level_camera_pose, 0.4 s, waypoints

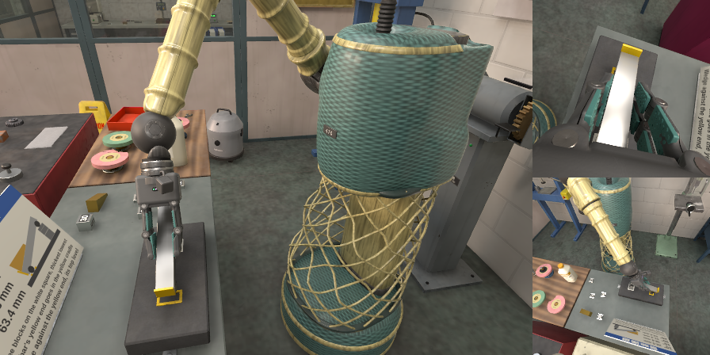R -197 467 479, 11 84 -52, -98 1 -20, 34. Camera 598, 1 53 85, 100 -2 0
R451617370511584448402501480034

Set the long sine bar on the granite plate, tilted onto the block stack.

R451619370510585449402500480000
